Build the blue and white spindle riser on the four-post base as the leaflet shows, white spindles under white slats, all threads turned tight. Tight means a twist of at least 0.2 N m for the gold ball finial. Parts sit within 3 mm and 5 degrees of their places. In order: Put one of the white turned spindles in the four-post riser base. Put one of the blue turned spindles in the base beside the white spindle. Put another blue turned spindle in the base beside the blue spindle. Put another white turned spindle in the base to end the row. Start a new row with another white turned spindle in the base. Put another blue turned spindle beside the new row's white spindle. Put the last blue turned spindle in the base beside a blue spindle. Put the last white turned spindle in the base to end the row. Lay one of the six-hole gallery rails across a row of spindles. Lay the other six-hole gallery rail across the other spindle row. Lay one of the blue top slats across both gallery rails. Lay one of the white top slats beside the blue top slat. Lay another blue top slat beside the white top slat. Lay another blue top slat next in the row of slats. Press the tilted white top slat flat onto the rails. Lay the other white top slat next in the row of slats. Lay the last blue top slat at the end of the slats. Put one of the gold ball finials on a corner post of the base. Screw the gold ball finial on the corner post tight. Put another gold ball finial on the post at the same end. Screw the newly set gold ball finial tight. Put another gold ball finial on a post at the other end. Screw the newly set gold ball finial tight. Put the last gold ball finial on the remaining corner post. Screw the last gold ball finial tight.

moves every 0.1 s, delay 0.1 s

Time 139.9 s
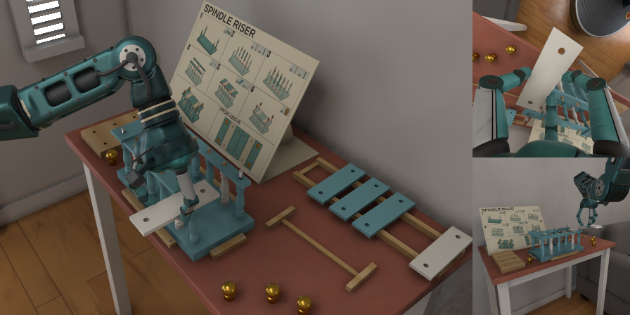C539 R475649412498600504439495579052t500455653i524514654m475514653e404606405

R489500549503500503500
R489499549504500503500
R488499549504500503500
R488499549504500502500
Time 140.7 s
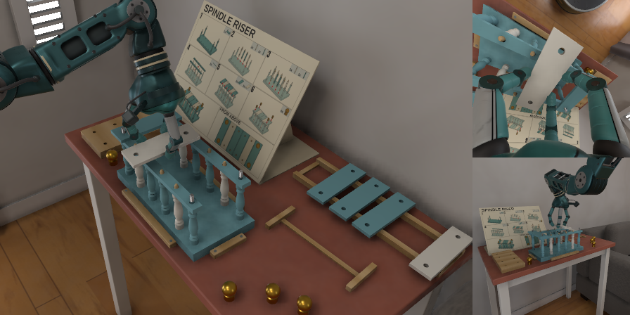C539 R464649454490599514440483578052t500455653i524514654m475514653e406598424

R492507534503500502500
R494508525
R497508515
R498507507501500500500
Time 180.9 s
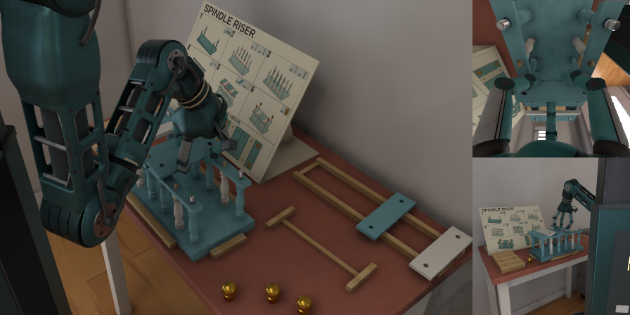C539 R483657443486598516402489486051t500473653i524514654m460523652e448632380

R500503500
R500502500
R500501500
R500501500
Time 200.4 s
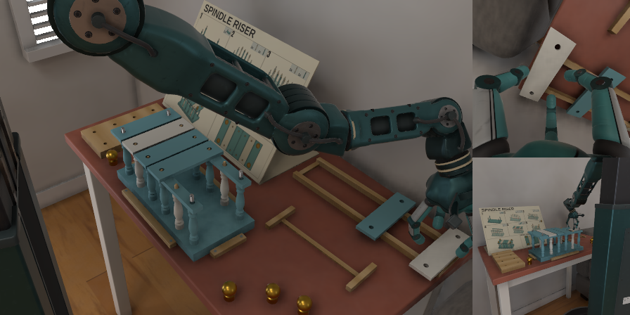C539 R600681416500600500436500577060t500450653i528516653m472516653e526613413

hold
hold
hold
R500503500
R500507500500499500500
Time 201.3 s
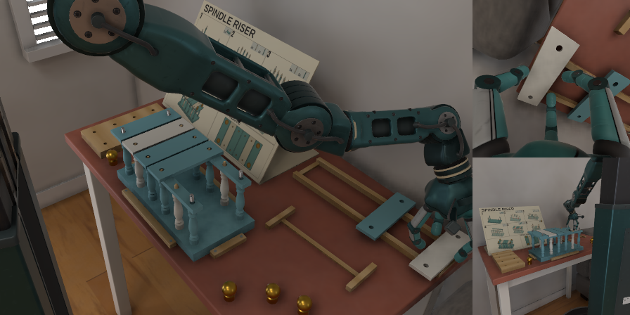C539 R600685416500600500435500576056t500450653i525515653m475515653e527611413

R500504500
hold
hold
Rt500507500i498499500m502499500
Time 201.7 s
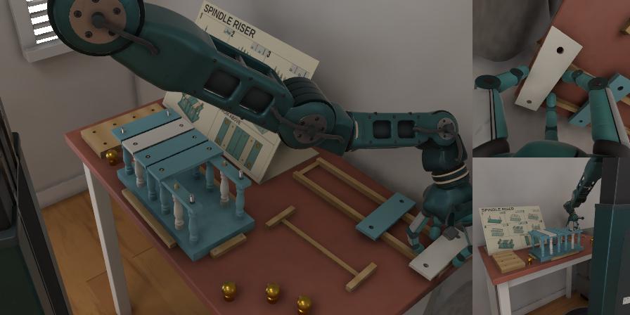C539 R600687416500600500435500576056t500450653i525515653m475515653e528611413

hold
hold
Rt500508499
Rt500510499i497498499m503498499
Rt500510498i496498499m504498499
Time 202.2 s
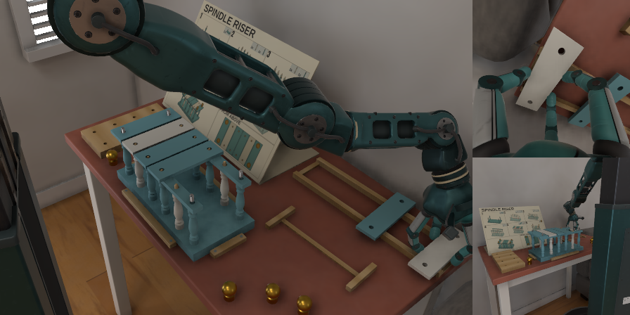C539 R600687416500600500435500576051t500455653i525514653m475514653e528611413

Rt500511498i495497498m505497498
Ri494497498
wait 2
R500498500
R500494500e500495499
R500488500e500488499
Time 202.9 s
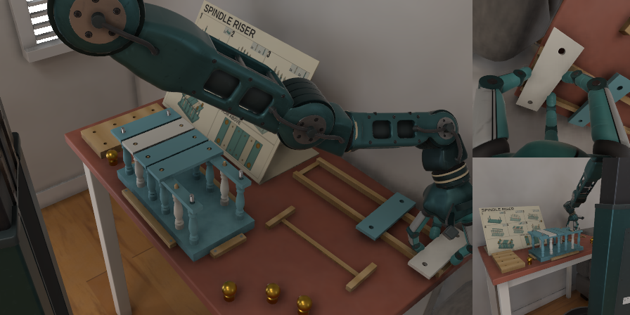C539 R600687416500600500435500576051t500455653i524514653m476514653e527611413

R500482500e500482499
R500477500e498482499
R500475500e498483499
R499477500e498483499
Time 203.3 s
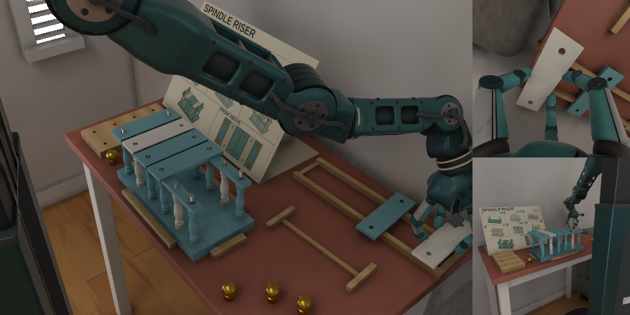C539 R600677416500600500435500576051t500455653i524514653m476514653e527603413

R499480500e499480499
R500480500e500479499
R500479500e500480499
R500480500e500480499
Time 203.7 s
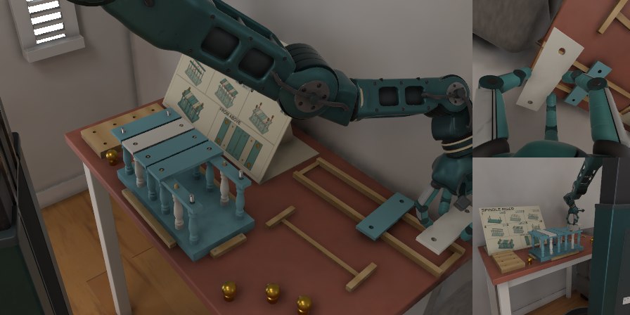C539 R600668416500600500435500576051t500455653i524514653m476514653e527594413

R500481500e500480499
R500481500e500480499
R500481500e500480499
R500481500e500480499
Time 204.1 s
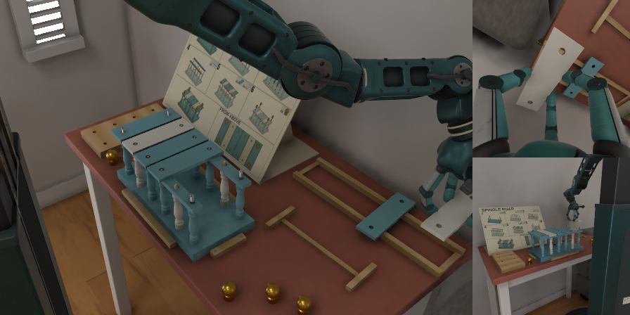C539 R600659416500600500435500576051t500455653i524514653m476514653e527586413

R500480500e500481499
R500481500e500481499
R500481500e500481499
R500481500e500481499
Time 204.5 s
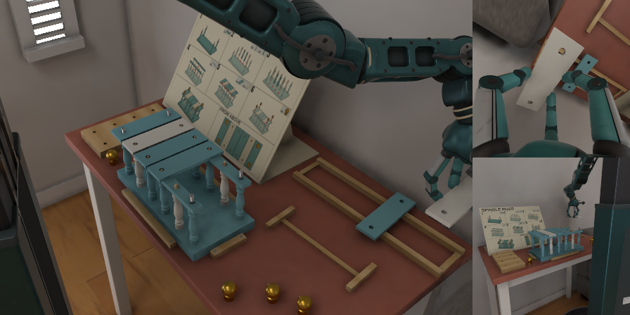C539 R600651416500600500435500576051t500455653i524514653m476514653e527578413

R500483500e501480500
R500488500e502478500
R500494500e502486500
Re500496499
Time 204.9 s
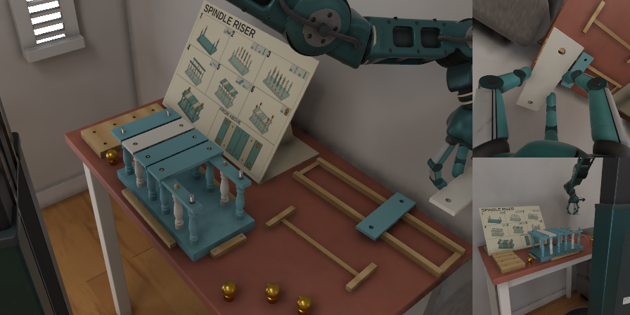C539 R600646416500600500435500576051t500455653i524514653m476514653e527571413

hold
hold
hold
hold
B495500503
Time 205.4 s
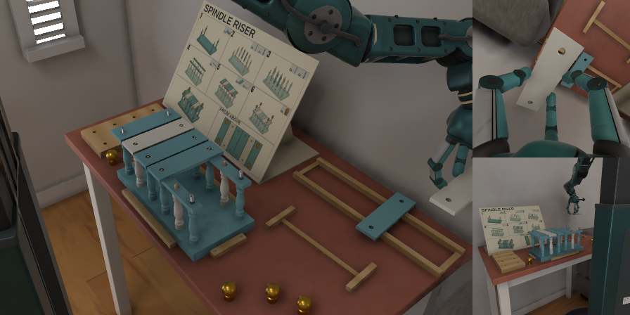C539 R600646416500600500435500576051t500455653i524514653m476514653e527570413

B485500509
B472500516
B459499522
B449499528
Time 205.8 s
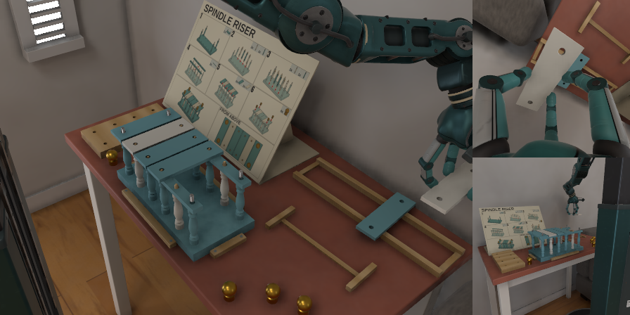C539 R593647418499600500433500574051t500455653i524514653m476514653e516570413

B442498531
R498498500 B438498534
B436498534
B437498533
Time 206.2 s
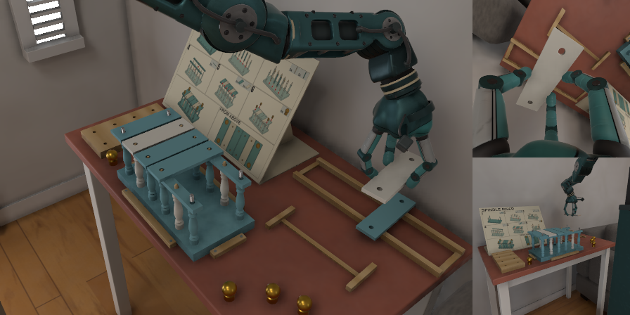C539 R564646424500600500426500567051t500455653i524514653m476514653e489570411

B440498533
B446498529
B455499524
B466499517
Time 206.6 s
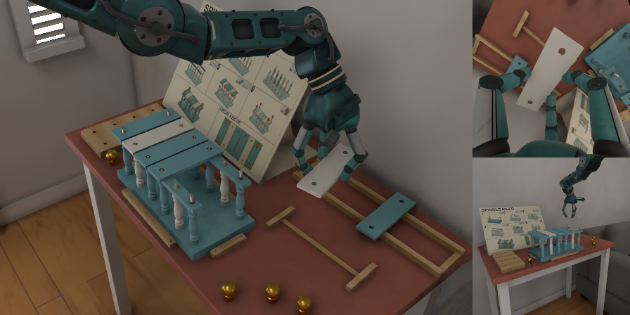C539 R537645427500600500420500560051t500455653i524514653m476514653e465570407

R504502500 B479500511
R504503500 B491500504
R504503501500500501500
hold
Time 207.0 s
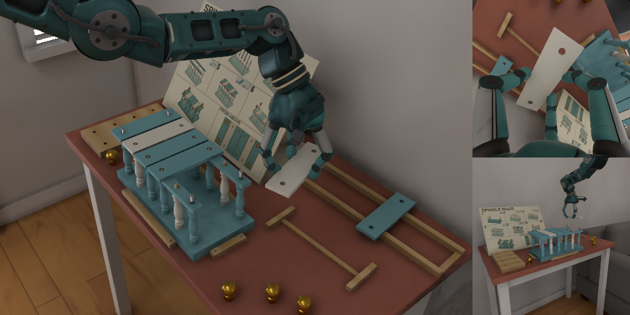C539 R529646426500600500418500558051t500455653i524514653m476514653e459570405

hold
hold
hold
hold
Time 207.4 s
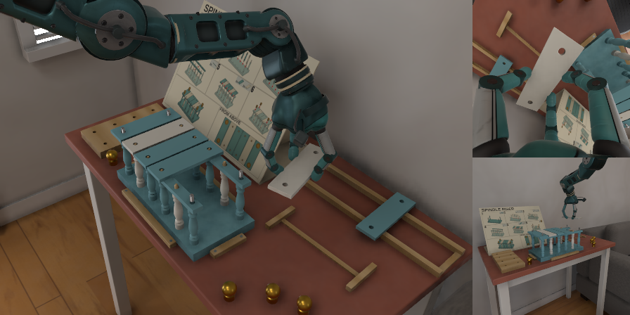C539 R529646426500600500418500558051t500455653i524514653m476514653e460570406

hold
hold
R496500502500501501500
R488499503501502501500
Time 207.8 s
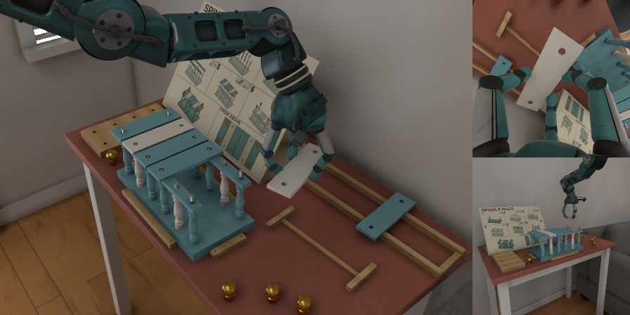C539 R529646426500600500418500558051t500455653i524514653m476514653e459570406

R477498505502504502500
R468499507503506504500
R459499511504508505500
R453499513504510505500
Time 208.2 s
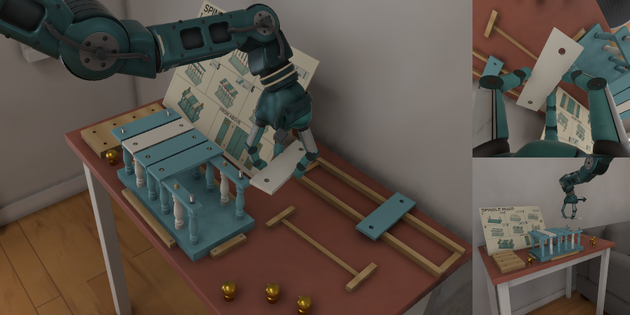C539 R518645429496600504423494563051t500455653i524514653m476514653e449581404

R449498514504510506500
R449499513505510506500
R454505512505509505500
R461511510504508504500
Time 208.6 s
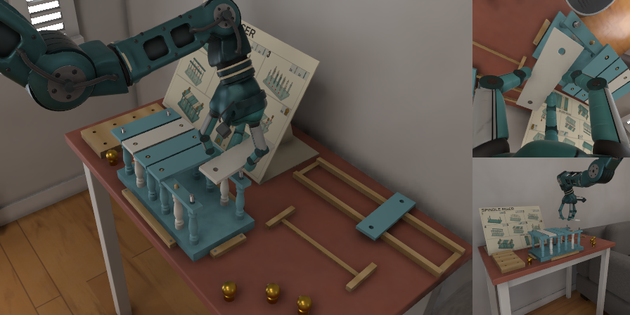C539 R497645435490599512434485573051t500455653i524514653m476514653e437590401

R472515508503506504500
R482518505502504503500
R491517503
R497513501
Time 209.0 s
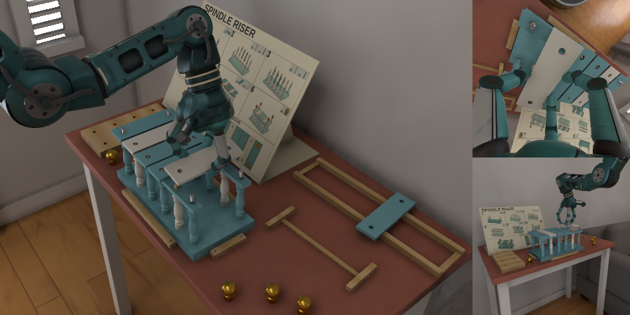C539 R485652438487598516440479577051t500455653i524514653m476514653e432593400

R500506500
hold
hold
hold
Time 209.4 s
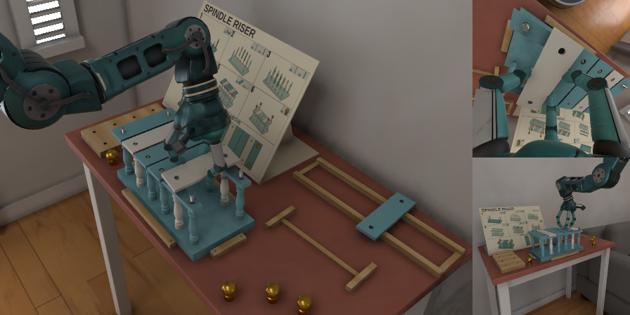C539 R485654438487598517440479577051t500455653i524514653m476514653e432593400

R500500500
hold
R500502499501500500500
R500503499
R499503499
R499503499
